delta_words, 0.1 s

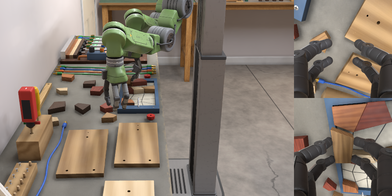R -87 609 1646, -13 99 -6, 99 13 -5, 32, tips 19 -24 147, 18 25 146, -18 22 146, -18 -22 146. L -112 588 1304, 0 100 -1, 46 0 -89, 37, tips 19 27 147, 18 -27 147, -18 -27 147, -18 27 147. Base. Camera 679, 0 40 92, 100 0 0

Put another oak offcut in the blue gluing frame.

R left 2 down 2 tipaway 1 tipright 2 close 15t500506499i500492498m500493498r500505499 L right 0 close 1t500500500i500500500m500501500r500500500 B500500500
